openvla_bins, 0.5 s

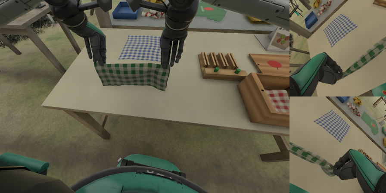R 71 -120 402, -1 76 65, 13 -64 76, 0, tips 15 37 125, 21 51 126, 4 52 126, -12 47 122, -28 49 109. L -162 -135 420, -1 77 63, -13 63 -77, 0, tips 15 -36 125, 21 -49 125, 4 -49 125, -13 -47 122, -28 -49 109. Base. Head 11 49. Camera 452, -3 -55 -83

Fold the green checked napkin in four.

153 147 120 115 128 129 0 128 128 128 128 128 128 128 128 128 128 128 128 128 128 128 152 147 121 115 127 129 0 128 128 128 128 128 128 128 128 128 128 128 128 128 128 128 128 128 128 128 128
